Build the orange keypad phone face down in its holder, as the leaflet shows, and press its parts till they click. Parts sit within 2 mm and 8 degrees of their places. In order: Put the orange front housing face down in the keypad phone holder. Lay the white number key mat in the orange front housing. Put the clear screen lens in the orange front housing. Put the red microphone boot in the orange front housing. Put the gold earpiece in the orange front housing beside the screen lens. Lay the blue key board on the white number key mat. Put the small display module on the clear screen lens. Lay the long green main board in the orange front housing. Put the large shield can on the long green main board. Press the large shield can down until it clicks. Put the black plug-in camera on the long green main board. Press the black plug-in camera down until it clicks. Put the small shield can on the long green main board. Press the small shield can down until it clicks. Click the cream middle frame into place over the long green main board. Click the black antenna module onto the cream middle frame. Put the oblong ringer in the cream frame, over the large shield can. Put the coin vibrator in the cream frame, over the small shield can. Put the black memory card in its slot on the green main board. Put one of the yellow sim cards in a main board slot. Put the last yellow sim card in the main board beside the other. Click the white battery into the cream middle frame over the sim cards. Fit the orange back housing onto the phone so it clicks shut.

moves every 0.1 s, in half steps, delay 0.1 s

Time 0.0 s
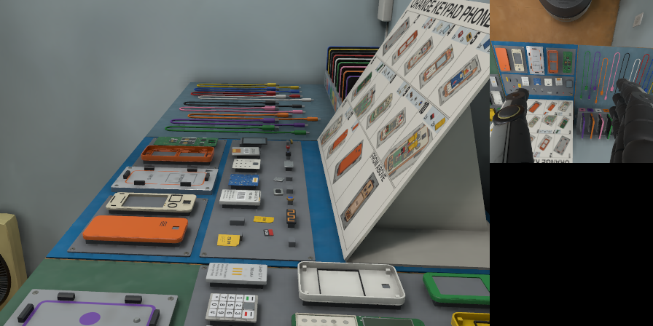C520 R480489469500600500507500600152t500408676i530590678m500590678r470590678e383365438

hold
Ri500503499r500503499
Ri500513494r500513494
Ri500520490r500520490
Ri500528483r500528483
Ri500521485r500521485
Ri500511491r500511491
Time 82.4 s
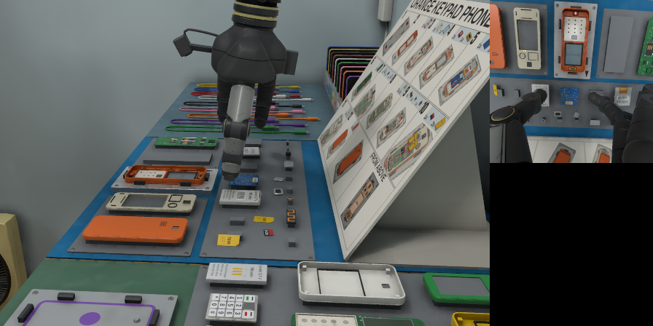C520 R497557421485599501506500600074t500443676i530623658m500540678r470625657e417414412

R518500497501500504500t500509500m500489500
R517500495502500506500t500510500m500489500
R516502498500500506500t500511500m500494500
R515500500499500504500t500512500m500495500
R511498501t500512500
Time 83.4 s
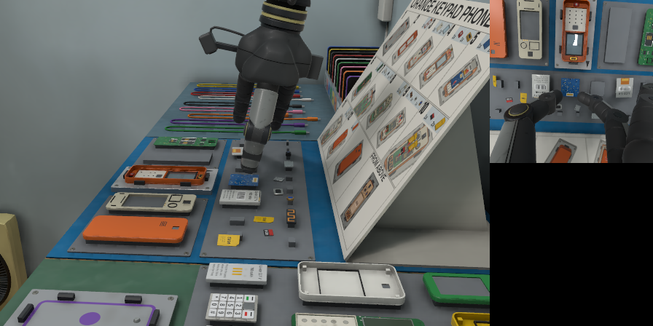C520 R502557420479598501506500600022t500473676i530621661m500518676r470622658e422423413

Ri500503497m500506502
Rt500502500i500505496
hold
Ri500504496
Ri500501499
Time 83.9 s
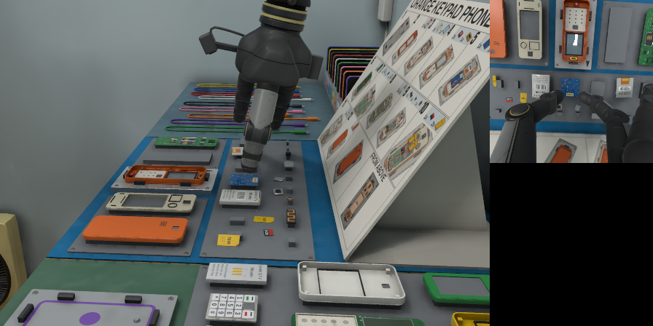C520 R503557420479598501506500600026t500474676i530624657m500523678r470625656e422423413

R500502500
R500508500
R500518500500502500500
R500524500
R500524500
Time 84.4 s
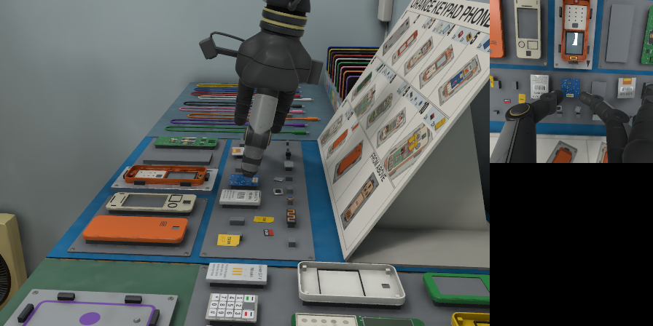C520 R503560420479598502507500600026t500474676i530625657m500523678r470625656e423425413

R501518502
R500512500
R500506500
hold
R500500500
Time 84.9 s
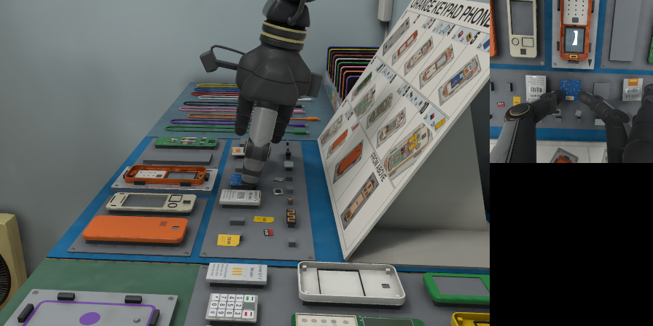C520 R503563420479598502507500600026t500474676i530625657m500523678r470625656e424427413

hold
hold
Rt500504500m500496500
Rt500505500m500495500
Rt500505500m500495500
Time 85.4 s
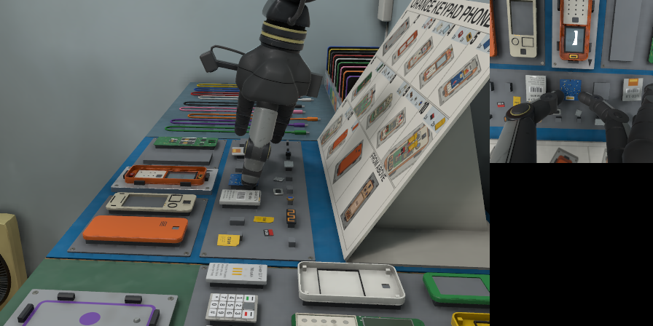C520 R503563420479598502507500600021t500477676i530625657m500521678r470625656e424427413

Rt500505500m500495500
Rt500501499i500499501m500498499r500499501
Rt500501499i500498502r500497502
Ri500497503r500497503
Ri500498502r500497503
hold
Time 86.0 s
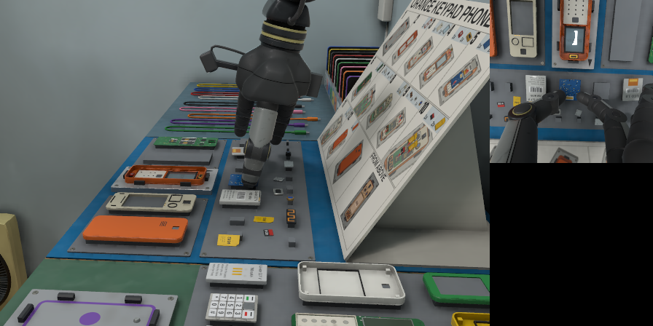C520 R503563420479598502507500600018t500478676i530623659m500519678r470623659e424427413

hold
R500496500
R500492500
R500484500
R496478501
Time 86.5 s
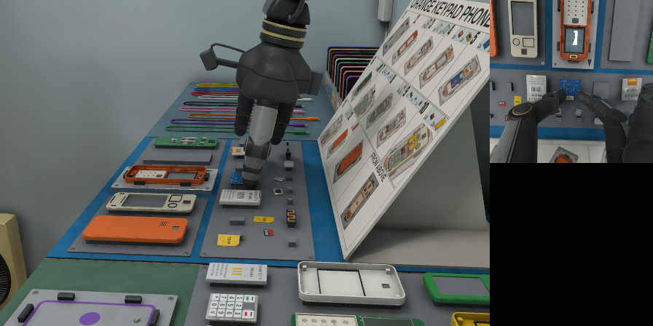C520 R503562420479598502507500600018t500478676i530622659m500519678r470621660e424426413

R476474502498500494500
R450474506499500490500
R429480507500500484500
R419490508499500482500
R413498507499500482500
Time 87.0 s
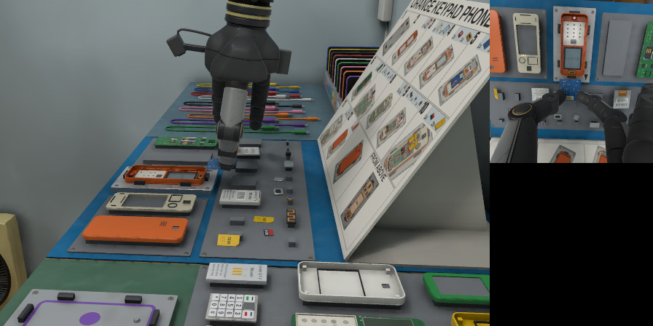C520 R492557421488599501507500600018t500478676i530622659m500519678r470621660e417413412

R411498510499500482500
R413498507499500482500
R417500508500500484500
R430504509500498485500
R448510506499498490500
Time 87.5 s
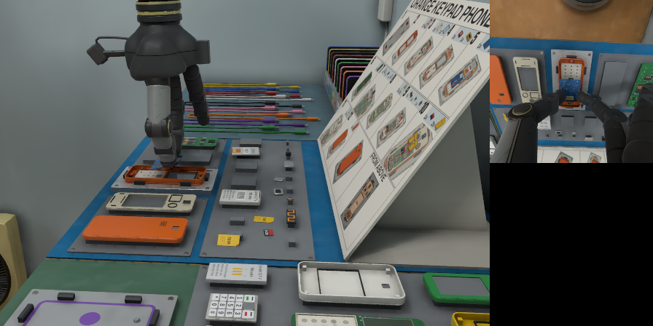C520 R469557424506600500507500600018t500478676i530622659m500519678r470621660e403391414

R472514504500500494500
R490514501
R498510499
R501506498
hold
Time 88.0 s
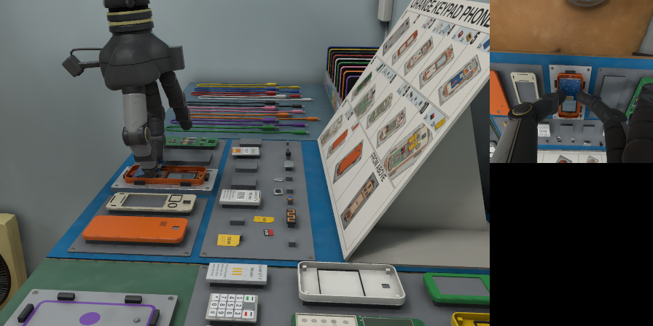C520 R465560424509600500507500600018t500478676i530622659m500519678r470621660e403390416

hold
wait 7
R499500502499500498500
R497500505499500496500
R499500502499500496500
hold
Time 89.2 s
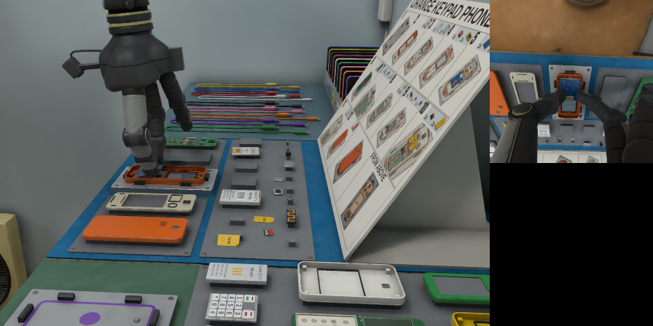C520 R465560424510600500507500600018t500478676i530622659m500519678r470621660e403390417

hold
hold
hold
R499500498
R499500496
hold
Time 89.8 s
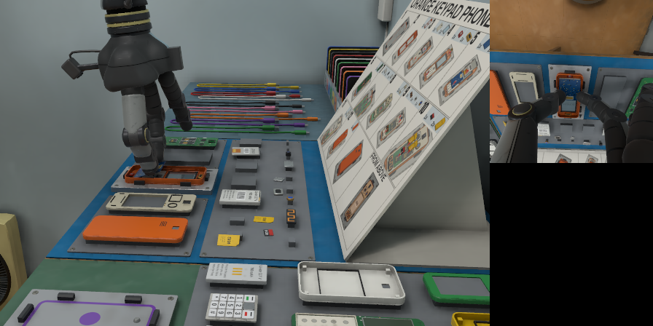C520 R465560424511599499507500600018t500478676i530622659m500519678r470621660e403389417

R501498502
hold
hold
hold
R499500498
R499500496
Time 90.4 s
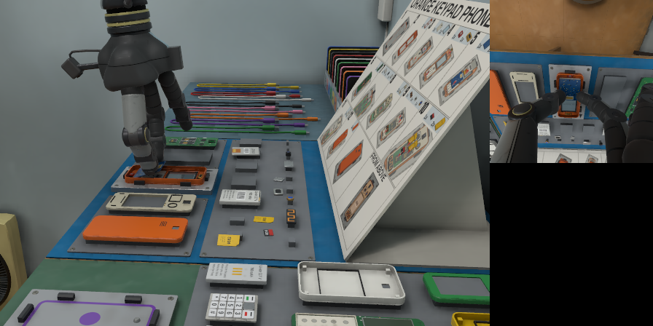C520 R466560424511599499507500600018t500478676i530622659m500519678r470621660e403389417

R499500498
R501500502
hold
hold
hold
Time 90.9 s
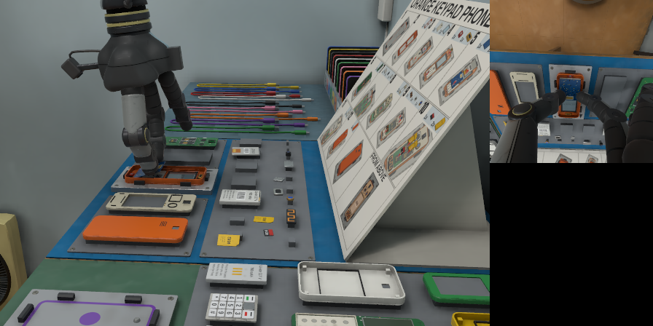C520 R466560424511599499507500600018t500478676i530622659m500519678r470621660e403389417

R500502500
R500504500
R500504500
hold
hold
R496500501499500498500
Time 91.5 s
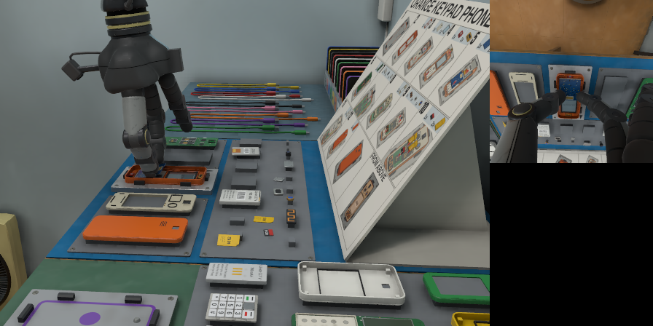C520 R466561424511599499507500600018t500478676i530622659m500519678r470621660e403390417

R494500500499500496500
hold
hold
hold
Ri500499500r500499500
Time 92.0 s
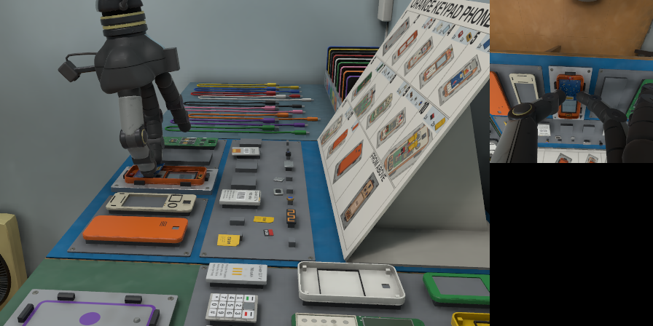C520 R465561424512599499507500600018t500478676i530622659m500519678r470621660e403389419

Rt500501500i500500499m500499500r500500499
Rt500499500i500502498m500501500r500503497
Rt500498500i500504497m500503500r500505496
hold
hold
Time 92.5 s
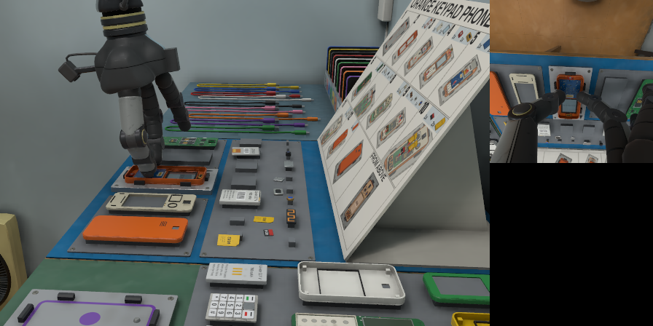C520 R465561424512599499507500600020t500477676i530624658m500520678r470623658e403389419

Rt500499500
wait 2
R500496500
R500492500
R500488500
R498484501
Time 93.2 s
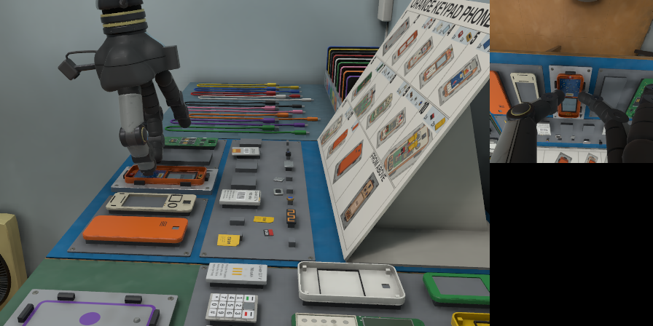C520 R465560424512599499507500600024t500476676i530625657m500522678r470625657e403388419

R500482500
R500480500
R500484500
R500488500
hold
